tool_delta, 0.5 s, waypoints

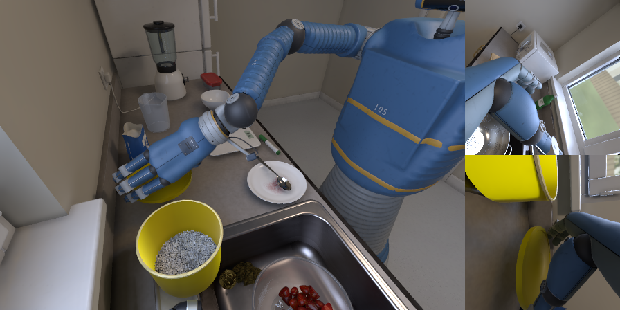R -218 468 484, -60 68 42, -60 -4 -80, 154, tips 26 -28 189, 37 182 190, 7 178 193, -22 175 190. L 306 203 -47, -89 18 -42, -45 -15 88, 154, tips 26 17 196, 37 -167 198, 7 -168 200, -22 -169 194. Camera 574, 0 63 77, 100 0 0

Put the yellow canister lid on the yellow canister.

R444504428492501491500t499502501i500494502m500500500r500500500 L500500500500500500500t500500500i500500500m500500500
